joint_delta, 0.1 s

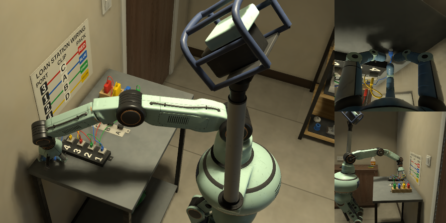R joints -23 69 43 -25 65 43, 647 190 12, 11 -32 -94, 98 -13 16, 20, tips 0 -18 133, 15 9 133, -16 9 133. Torso joints 290. Base. Camera -124 1119 1435, 22 -68 -70, -93 -36 5

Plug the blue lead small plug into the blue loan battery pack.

R500507499499490497501t500500500i500500500m499500500 B500500500
